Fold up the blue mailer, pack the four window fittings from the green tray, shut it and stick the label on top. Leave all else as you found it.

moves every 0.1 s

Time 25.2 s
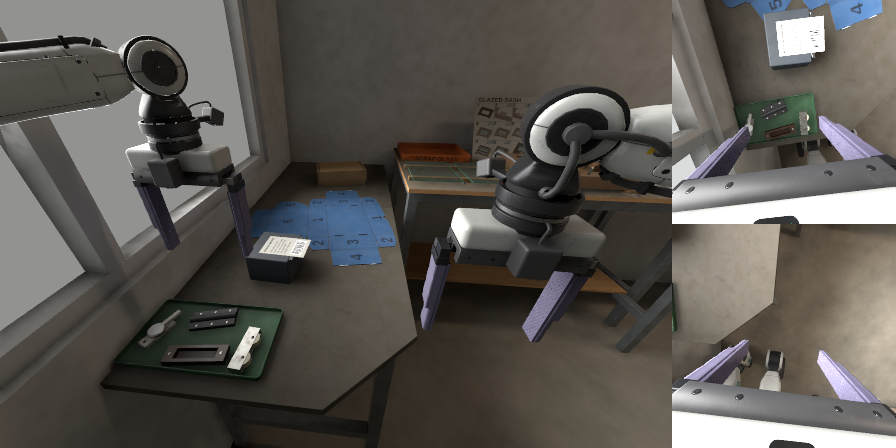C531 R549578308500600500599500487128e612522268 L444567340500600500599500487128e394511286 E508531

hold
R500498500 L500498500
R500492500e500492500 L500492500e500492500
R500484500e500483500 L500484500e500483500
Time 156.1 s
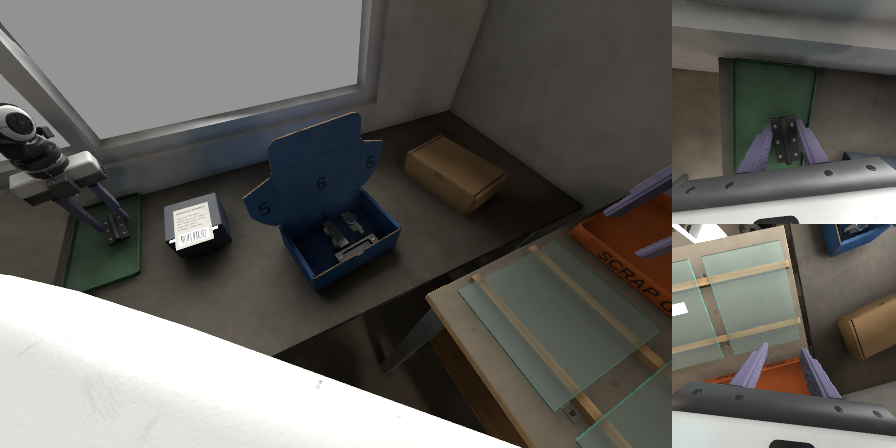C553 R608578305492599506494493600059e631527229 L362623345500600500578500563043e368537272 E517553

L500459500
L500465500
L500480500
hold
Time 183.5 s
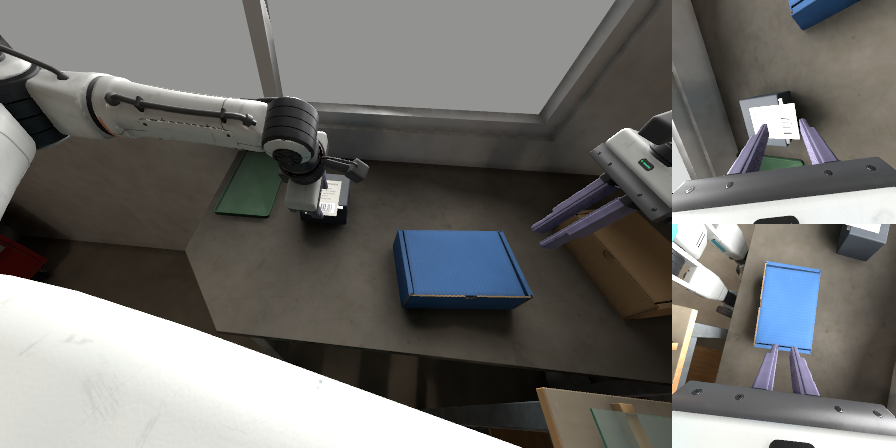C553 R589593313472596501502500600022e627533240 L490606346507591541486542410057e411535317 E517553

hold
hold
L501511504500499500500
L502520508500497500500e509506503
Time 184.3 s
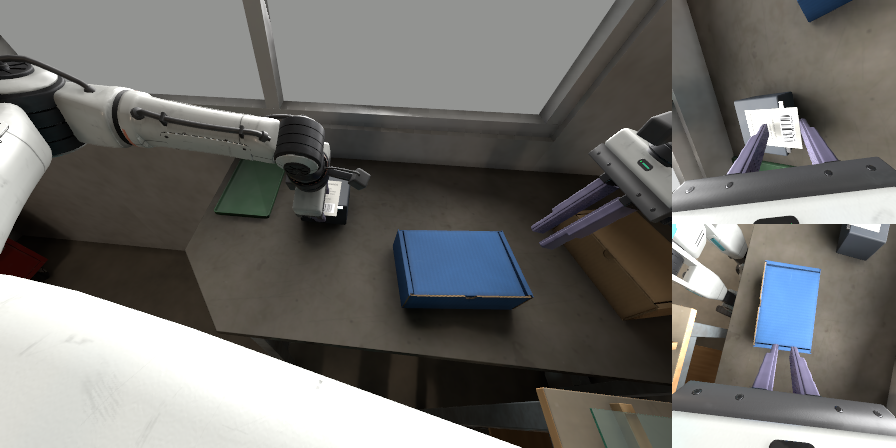C553 R590593313472596501502500600022e627533240 L491613350506591542489542410057e414538318 E517553

L500488501
L501489501500499500470
L501492502
L500496502500500500460
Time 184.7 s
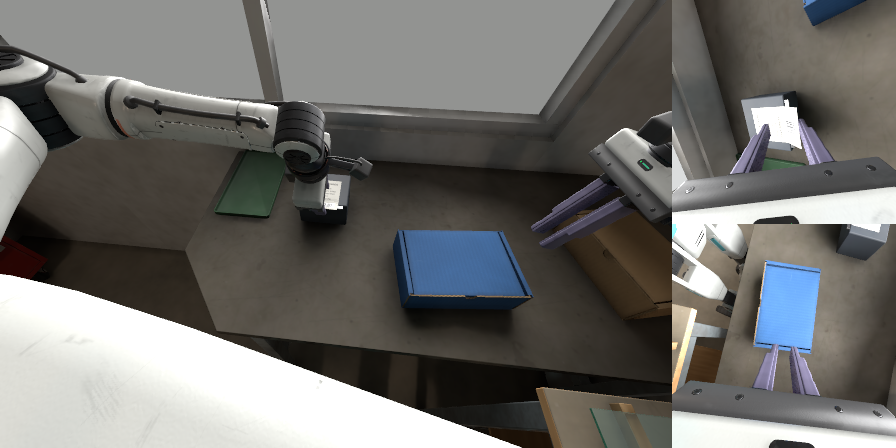C553 R589593313472596501502500600022e627533240 L491609351505591542489542410041e414536318 E517553

L499500498500500500460
L499503494500500500470
L499505492
L499507491
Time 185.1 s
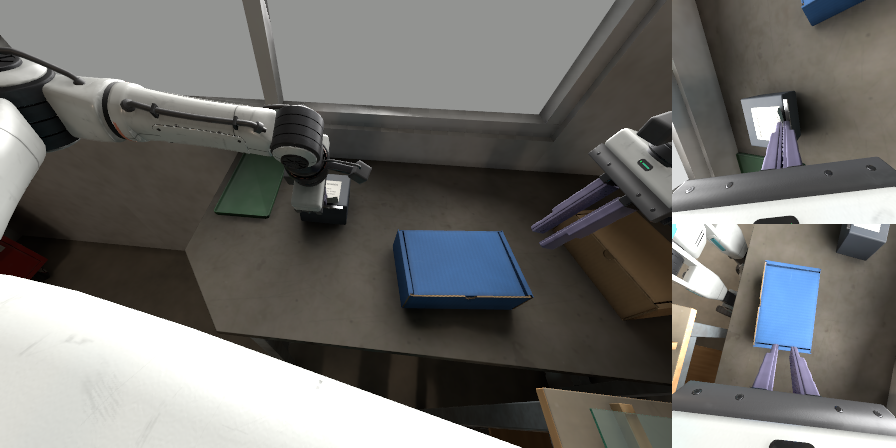C553 R589593313472596501502500600022e627533240 L491609350506590543490544411000e413536317 E517553

L499507491
hold
L500502494
L500496497
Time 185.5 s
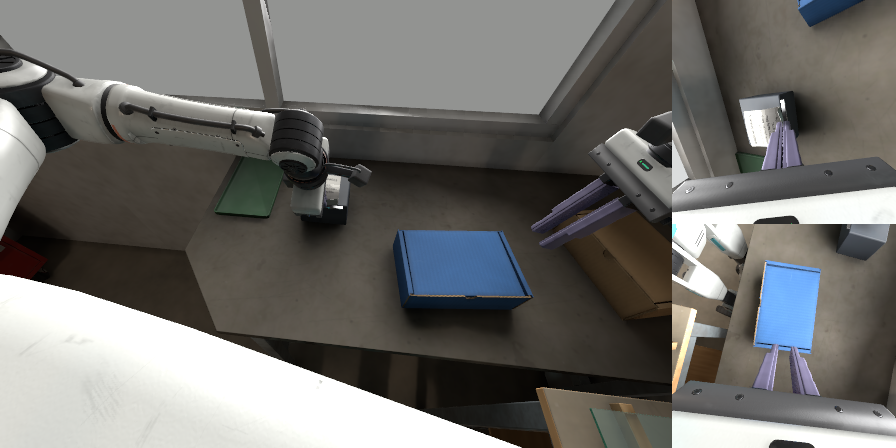C553 R589593313472596501502500600022e627533240 L491609348506590543489543411000e413536317 E517553

L500488501
L501481505
L501478506
L501476507
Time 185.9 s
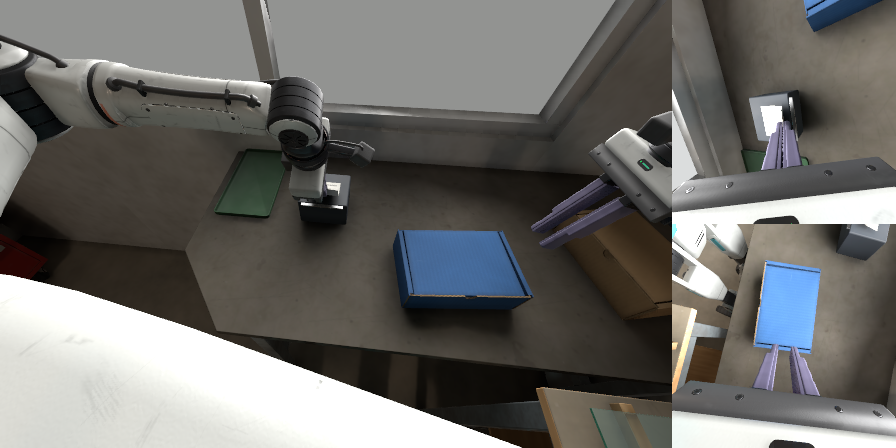C553 R589593313472596501502500600022e627533240 L491600350506591542489542410000e413533317 E517553

L500476507
L501476507e503487500
L501478506e501486499
Re500497499 L501481505
